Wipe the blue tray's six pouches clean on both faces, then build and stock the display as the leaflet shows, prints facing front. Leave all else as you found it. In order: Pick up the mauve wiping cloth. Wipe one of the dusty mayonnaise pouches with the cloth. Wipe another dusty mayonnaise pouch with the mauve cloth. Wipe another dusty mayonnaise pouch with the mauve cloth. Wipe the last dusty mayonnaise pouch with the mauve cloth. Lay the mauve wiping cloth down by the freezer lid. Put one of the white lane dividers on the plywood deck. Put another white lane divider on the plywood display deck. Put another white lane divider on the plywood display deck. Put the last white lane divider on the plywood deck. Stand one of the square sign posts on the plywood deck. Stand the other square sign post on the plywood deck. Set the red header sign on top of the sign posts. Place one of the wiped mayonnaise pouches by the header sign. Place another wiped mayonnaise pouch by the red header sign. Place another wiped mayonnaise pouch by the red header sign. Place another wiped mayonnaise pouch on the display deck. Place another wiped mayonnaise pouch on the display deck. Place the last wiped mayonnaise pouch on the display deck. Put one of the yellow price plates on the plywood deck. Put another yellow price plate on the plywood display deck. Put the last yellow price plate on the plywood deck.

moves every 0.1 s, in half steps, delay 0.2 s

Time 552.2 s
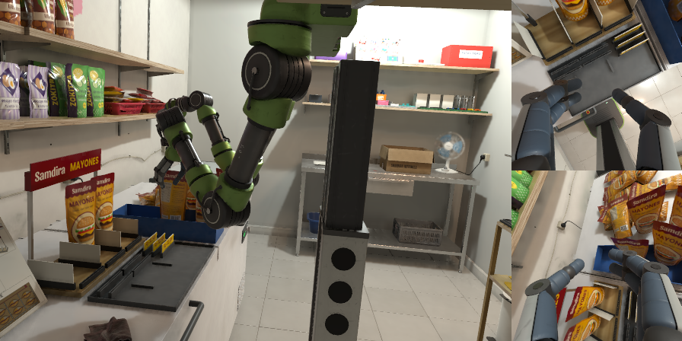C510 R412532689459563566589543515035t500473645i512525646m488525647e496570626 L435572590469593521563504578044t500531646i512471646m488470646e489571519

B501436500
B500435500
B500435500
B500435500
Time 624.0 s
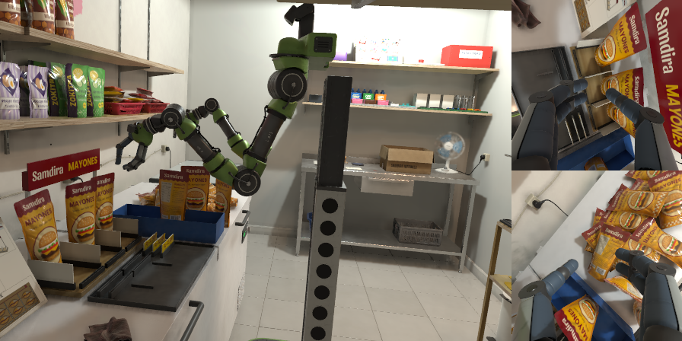C510 R409554772453581535574514566054t500464645i512535647m488535647e507570744 L397560595457587476417472548026t500522645i512479646m488479647e500573615

R500542371501450480500 L580490607488534477500
R506540370501450480500 L581492606488534477500
R512540370501448480500 L580492605488534477500
R519538370500448482500 L573494594489532478500
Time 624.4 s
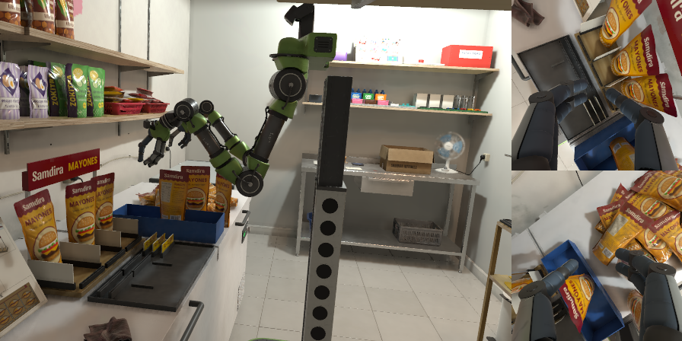C510 R407562750455586523554506584054t500464645i512535647m488535647e507571739 L411558613463590477425486565026t500522645i512479646m488479647e503575620

R526538374501448483500 L559494577491526482500
R529534386500454484500 L541494554495518488500
R525526407500462487500 L523496529
R518516437499474492500
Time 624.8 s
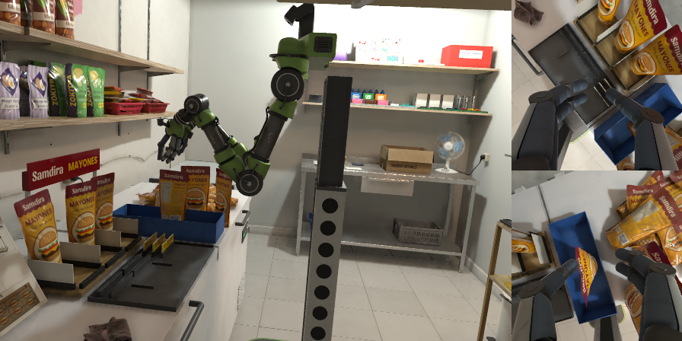C510 R410569729459591511527501596054t500464645i512535647m488535647e506571734 L422558627469592477436498577026t500522645i512479646m488479647e503575624

R510508466
hold
hold
R504498501500498500500
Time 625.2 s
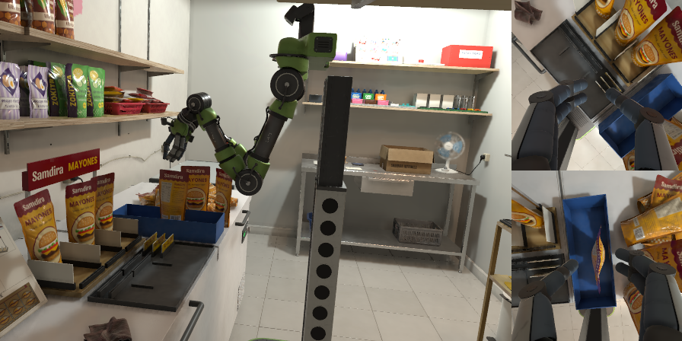C510 R413572718463593505513500599054t500464645i512535647m488535647e506571732 L424557630470593477439500579026t500522645i512479646m488479647e503575624

hold
hold
R503520503500504500500t500504500i500495500m500496500
R503546505500510500500t500505500m500495500
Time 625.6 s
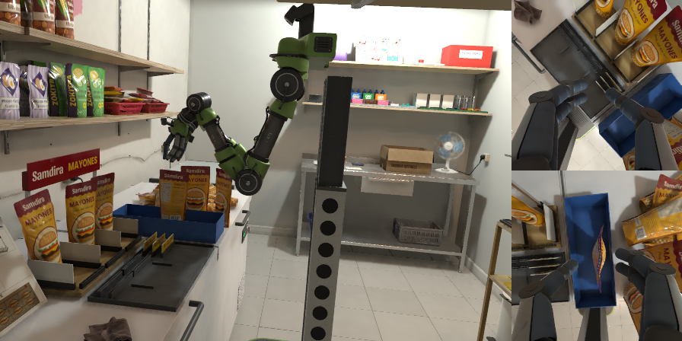C510 R413572718463593505512500599054t500464645i512535647m488535647e506571732 L424557630470593477439500579026t500522645i512479646m488479647e503575624

R504574508500514500500t500505500i500494500m500495500
R505588509500516500500t500505500i500494500m500495500
R506590508500516500500t500505500i500494500m500494500
R508584506499512502500t500505500i500494500m500494500
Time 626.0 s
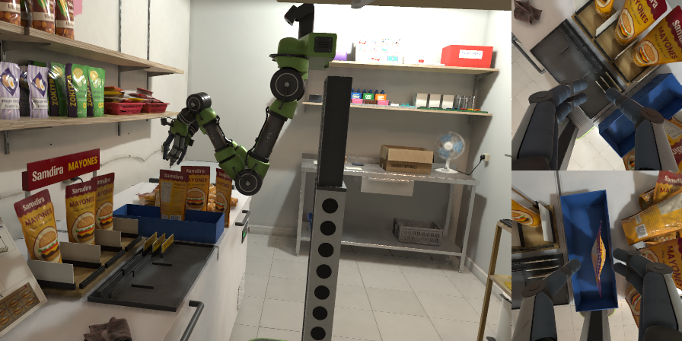C510 R413582719463593507519500598043t500469646i512529647m488530647e512573732 L424557630471593477439500579026t500522645i512479646m488479647e503575624

R506574505499508502500t500505500m500494500
R505564504t500505499i500495499m500496499
R502556501t500502500i500499500m500498500
R503548500
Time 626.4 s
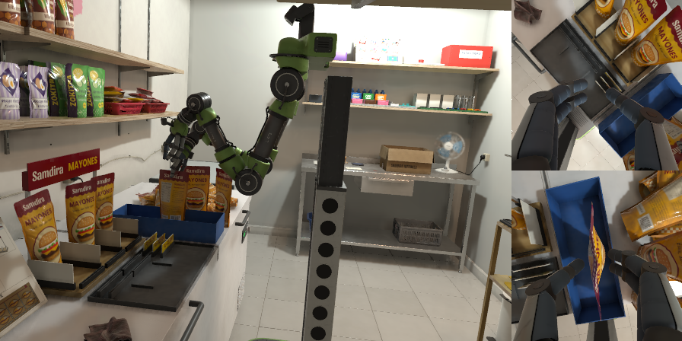C510 R414594720464593509524500597032t500474646i512524647m488524647e519575732 L424557630470593477439500579026t500522645i512479646m488479647e503575624

R503532500i500501500
hold
hold
Rt500504500i500495500m500495500
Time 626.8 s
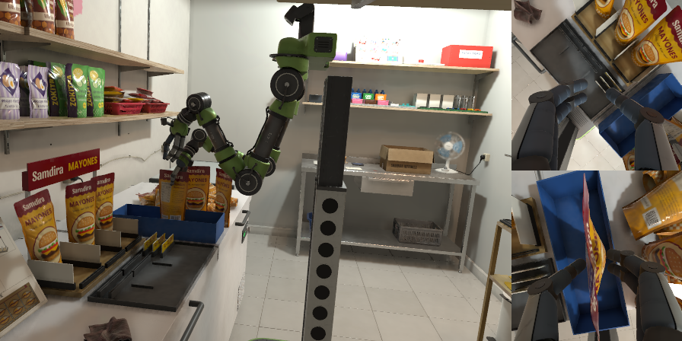C510 R414602720464593509524500597030t500476645i512523647m488523647e521576732 L424557630471593477439500579026t500522645i512479646m488479647e503575624

Rt500505500
Rt500505500i500495500m500494500
Rt500505500i500495500m500494500
Rt500505500i500495500m500494500
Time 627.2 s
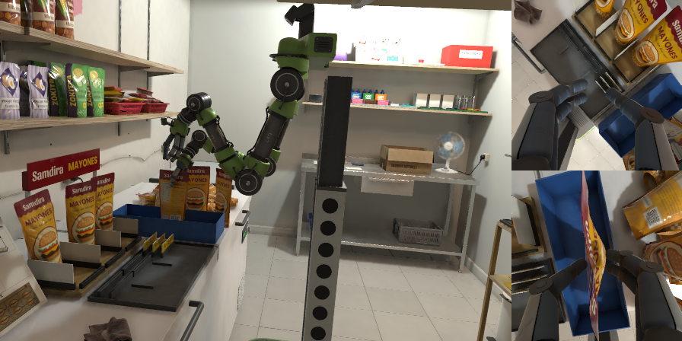C510 R414602720464593509524500597023t500479645i512519647m488519647e521576732 L424557630470593477439500579026t500522645i512479646m488479647e503575624

Rt500505500i500495500m500494500
Rt500505500i500495500m500494500
Rt500505500i500495500m500494500
Rt500505500i500495500m500494500
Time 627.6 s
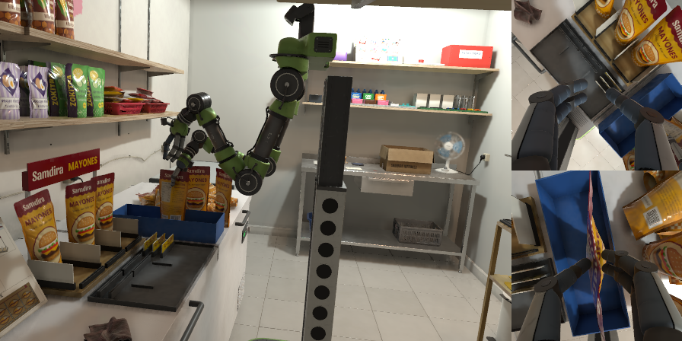C510 R414602720464593509524500597012t500485646i512514647m488513647e521576732 L424557630471593477439500579026t500522645i512479646m488479647e503575624

Rt500505500i500495500m500494500
Rt500506500i500494500m500493499
Rt500507500i500494500m500492499
Rt500508499i500493499m500492499
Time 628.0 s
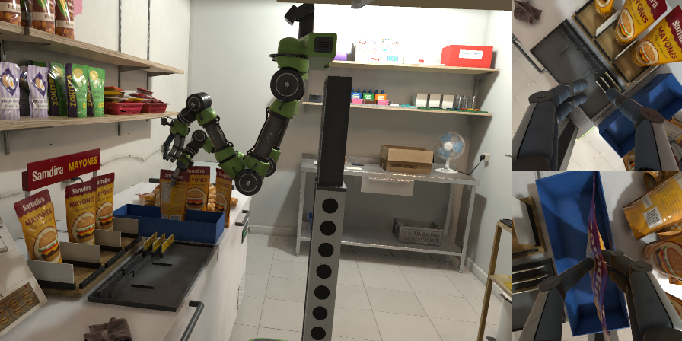C510 R414602720464593509524500597003t500488646i512509647m488508648e521576732 L424557630471593477439500579026t500522645i512479646m488479647e503575624

Rt500502498i500493499
Rt500512495i500492497m500490496
Rt500520490i500486493m500485492
Rt500526486i500483490m500481489
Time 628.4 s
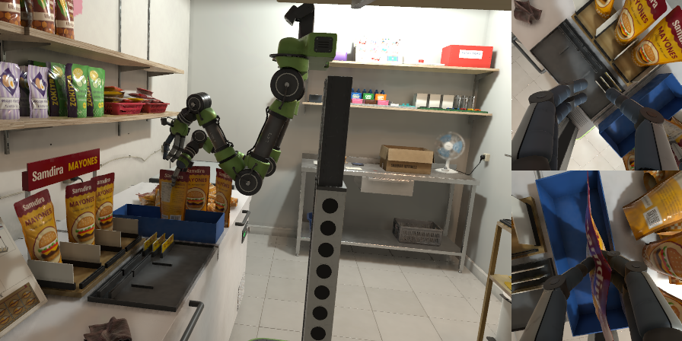C510 R414602720464593509524500597000t500489647i512505648m488505649e521576732 L424557630470593477439500579026t500522645i512479646m488479647e503575624

hold
Rt500523487
Rt500522488
Rt500520490
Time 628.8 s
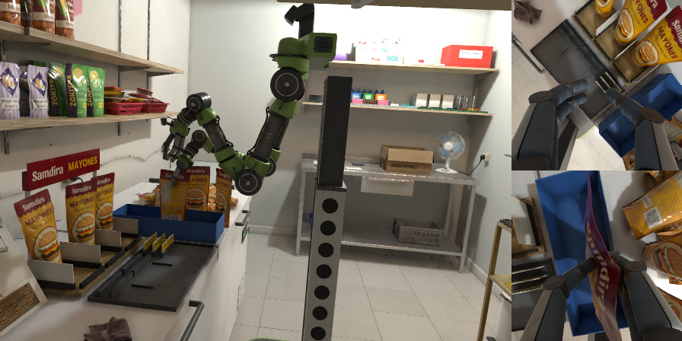C510 R414602720464593509524500597000t500494645i512507648m488506648e521576732 L424557630471593477439500579026t500522645i512479646m488479647e503575624

hold
hold
hold
hold
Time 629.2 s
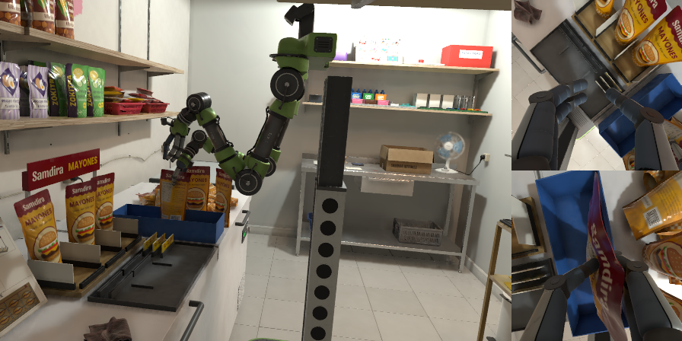C510 R414602720463593509524500597000t500497644i512509649m488507649e521576732 L424557630470593477439500579026t500522645i512479646m488479647e503575624

R503498503
hold
R503498503
Rt500520489i500481491
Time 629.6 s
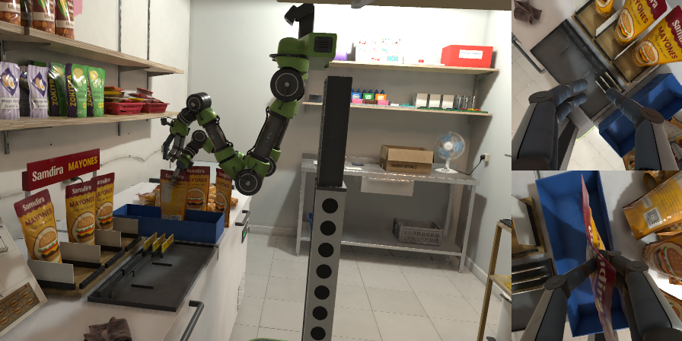C510 R414602721463593509524500597000t500495645i512506647m488507649e521576732 L424557630471593477439500579026t500522645i512479646m488479647e503575624

hold
hold
R502476501i500483493
R502452501
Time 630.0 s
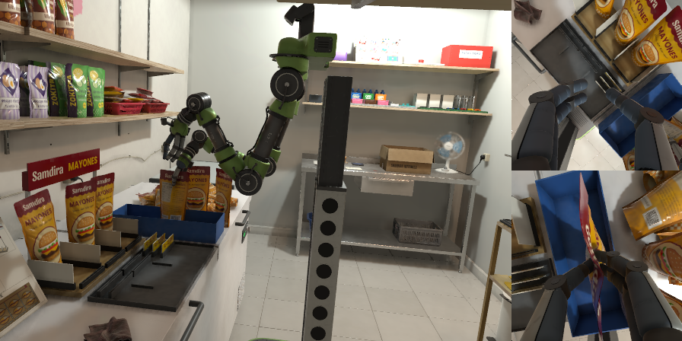C510 R414602721463593509524500597000t500494646i512504646m488506649e521576732 L424557630470593477439500579026t500522645i512479646m488479647e503575624

R502424501
R501400498
R503382500
R507372498
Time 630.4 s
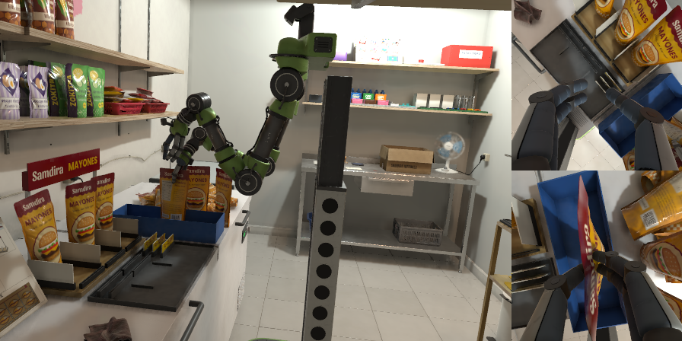C510 R413595721464593509524500597000t500492647i512502645m488505648e518575732 L423557630471593477439500579026t500522645i512479646m488479647e503575624

R507372498t500524486
R504378498
R504400498i500487494
R503422500
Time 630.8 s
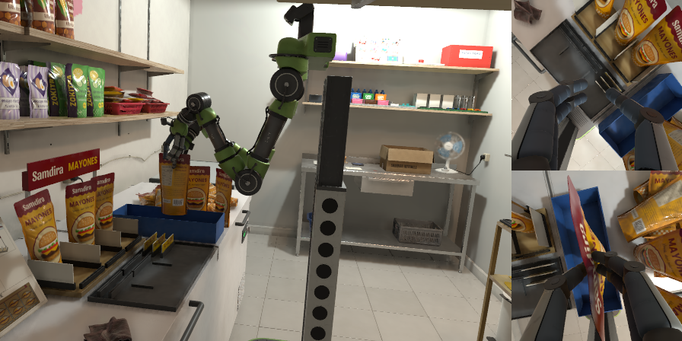C510 R414576721463593509524500597000t500491647i512501645m488505648e509572732 L424557630470593477439500579026t500522645i512479646m488479647e503575624

R504450501
hold
R506486499
hold
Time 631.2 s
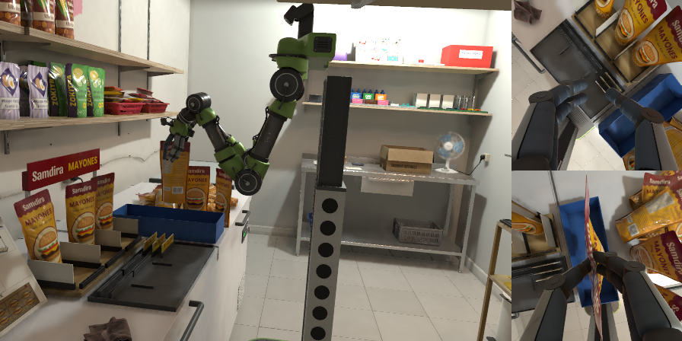C510 R413565721464593509524500597000t500491647i512500644m488504648e504569732 L424557630471593477439500579026t500522645i512479646m488479647e503575624

hold
hold
hold
hold
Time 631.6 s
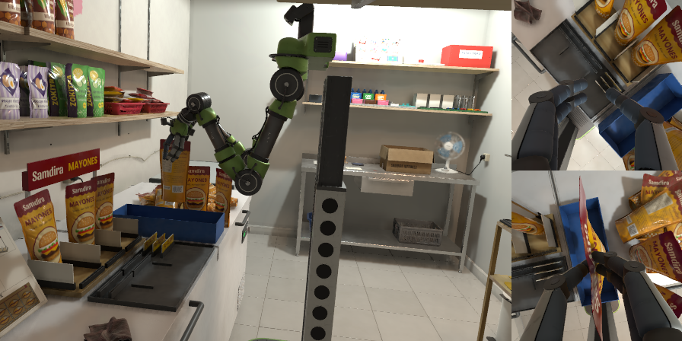C510 R414564721464593509524500597000t500491647i512500644m488504648e503569732 L424557630471593477439500579026t500522645i512479646m488479647e503575624

hold
hold
hold
R506492499500500500500
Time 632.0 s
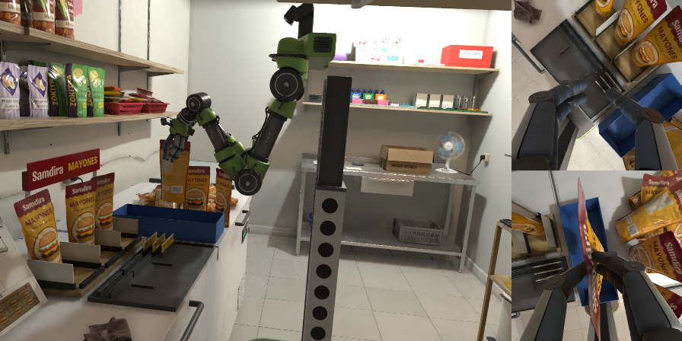C510 R413564721464593509524500597000t500490647i512501645m488504648e503569732 L424557630471593477439500579026t500522645i512479646m488479647e503575624

hold
hold
hold
hold
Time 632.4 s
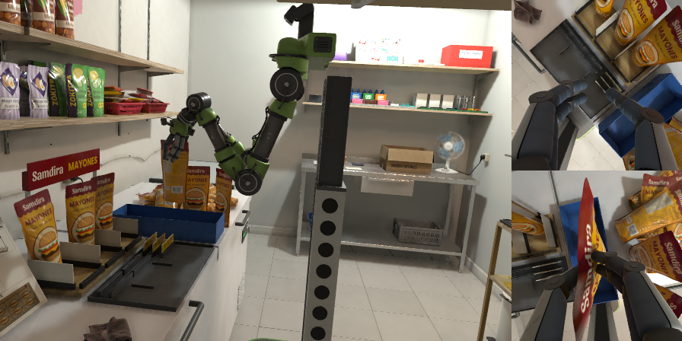C510 R414564721464593509524500597000t500491647i512501645m488504647e503569732 L424557630471593477439500579026t500522645i512479646m488479647e503575624

hold
hold
hold
hold
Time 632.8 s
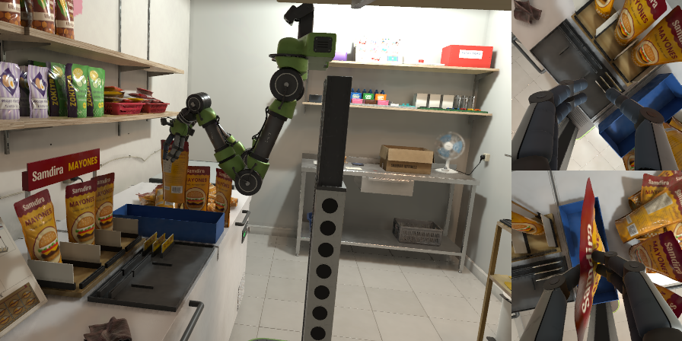C510 R414564721464593509524500597000t500491647i512501645m488504648e503569732 L424557630471593477439500579026t500522645i512479646m488479647e503575624

hold
hold
hold
hold
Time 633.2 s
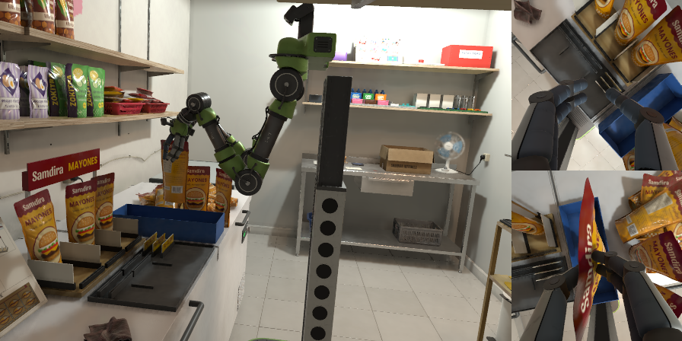C510 R414564721464593509524500597000t500491647i512501645m488504647e503569732 L424557630471593477439500579026t500522645i512479646m488479647e503575624

hold
hold
hold
hold
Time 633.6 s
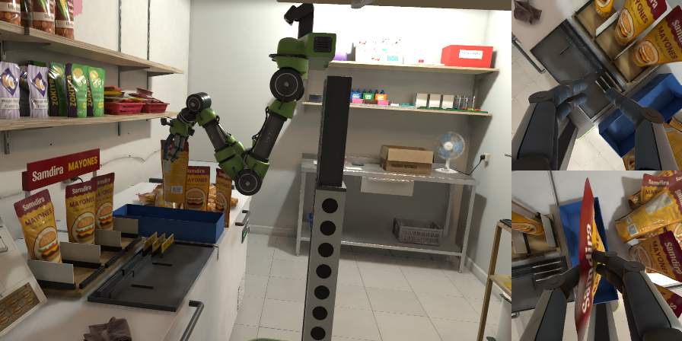C510 R414564721464593509524500597000t500491647i512501645m488504647e503569732 L424557630471593477439500579026t500522645i512479646m488479647e503575624

hold
hold
hold
hold
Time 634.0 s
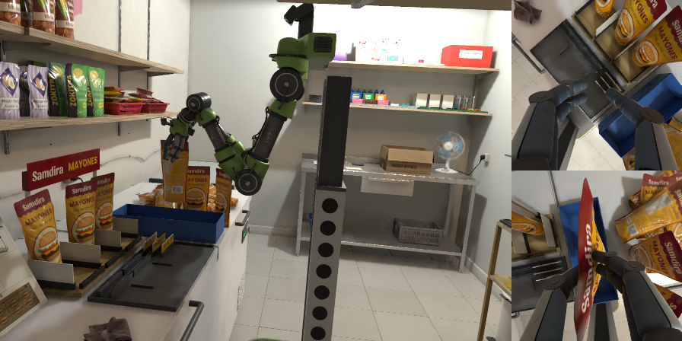C510 R414564721464593509524500597000t500491647i512501645m488504647e503569732 L424557630471593477439500579026t500522645i512479646m488479647e503575624

hold
hold
hold
hold
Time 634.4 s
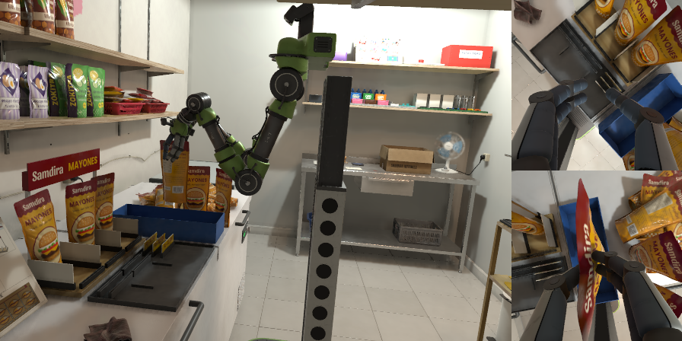C510 R414564721464593509524500597000t500491647i512501646m488504647e503569732 L424557630471593477439500579026t500522645i512479646m488479647e503575624

hold
hold
hold
hold
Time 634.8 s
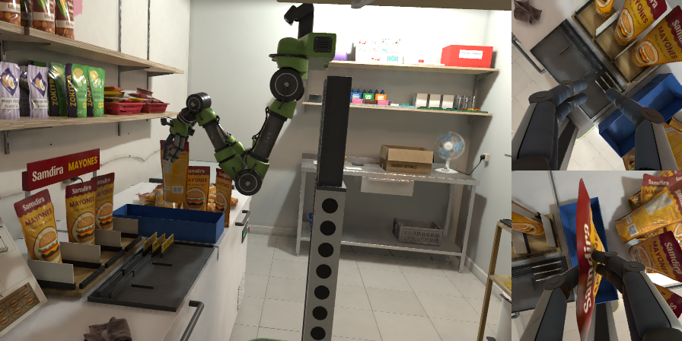C510 R414564721464593509524500597000t500491647i512501646m488504647e503569732 L424557630471593477439500579026t500522645i512479646m488479647e503575624

hold
B500501500
B500506500
B500513500
B500520500
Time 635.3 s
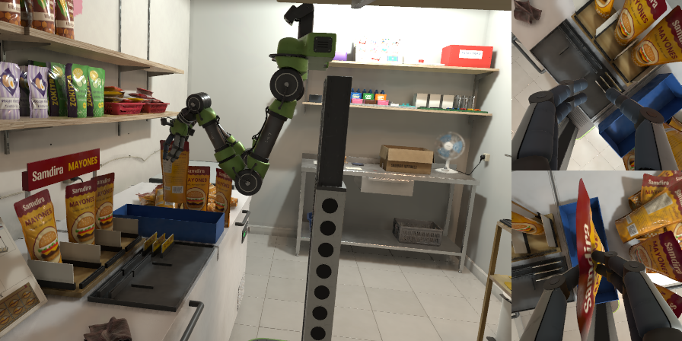C510 R414564721464593509524500597000t500491647i512501646m488504647e503569731 L424557630471593477439500579026t500522645i512479646m488479647e503575623

B500527500
B500533500
B500538500
R504492495 B500543501
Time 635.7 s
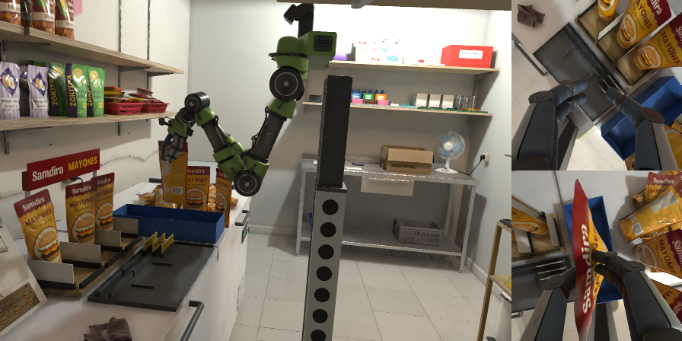C510 R412564712464593509524500597000t500491647i512501645m488504648e502569720 L422557621470593477439500579026t500522645i512479646m488479647e501575612

B500548501
B500553500
B500557500
B500560500
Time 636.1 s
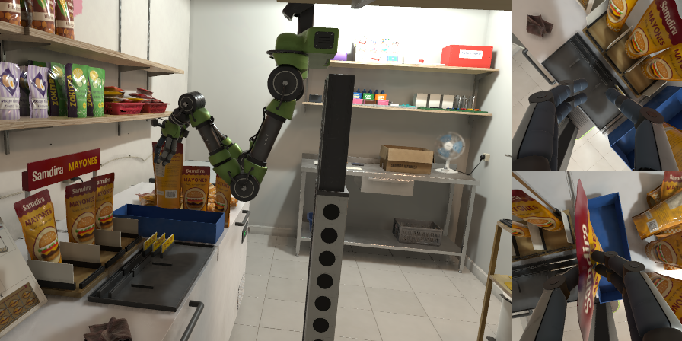C510 R410564692464593509524500597000t500491647i512501646m488504647e499569700 L420557601471593477438500579026t500522645i512479646m488479647e499575592

B500563500
B499565500
B499567501
B500568501
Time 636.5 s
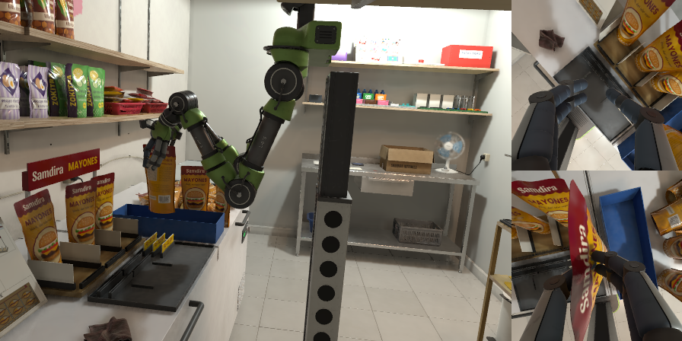C510 R407564665464593509524500597000t500491647i512501645m488504648e496569673 L417557575471593477438500579026t500522645i512479646m488479647e495575565

B500568500
B500568500
B500567500
B500565500
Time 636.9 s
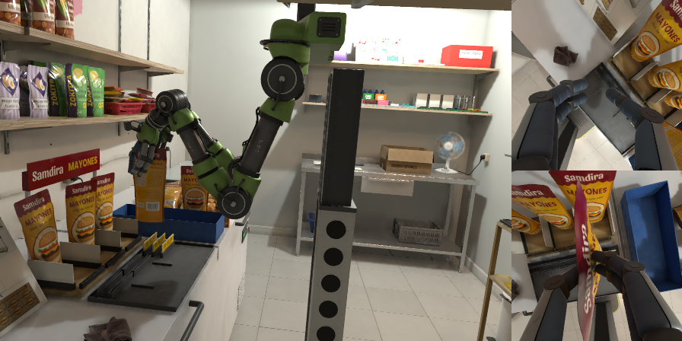C510 R403564635464593509524500597000t500491647i512501646m488504648e493569643 L413557545471593477438500579026t500522645i512479646m488479647e492575536

B500563501
B500560501
B500557500
B500553500
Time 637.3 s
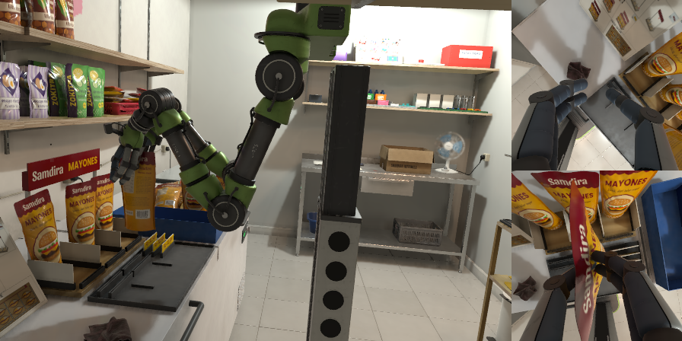C510 R399564607464593509524500597000t500491647i512501645m488504648e489569616 L410557516471593477438500579026t500522645i512479646m488479647e489575508

B500548500
B500543500
B500538500
B500532500
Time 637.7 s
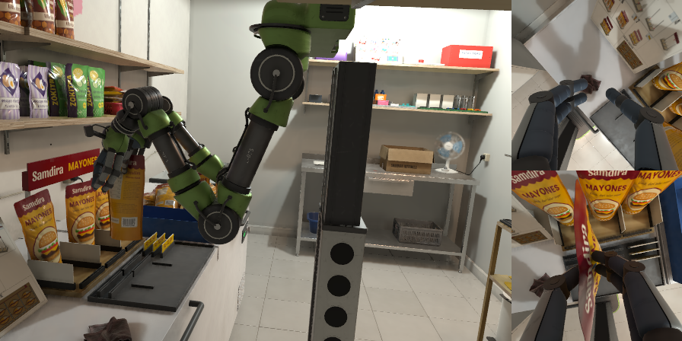C510 R397564585464593509524500597000t500491647i512501646m488504648e486569595 L407558494471593477438500579026t500522645i512479646m488479647e486575487

B500526500
B500520500
B500513500
B500507500
